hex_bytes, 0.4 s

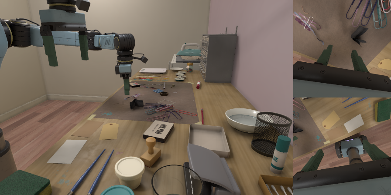R -216 63 523, 0 100 0, -37 0 -93, 110. L -92 239 790, 1 100 1, 6 1 -100, 53. Camera 312, -1 33 94, 100 2 0

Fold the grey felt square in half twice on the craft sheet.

80080080080080080000082981F80B7E77E381583A
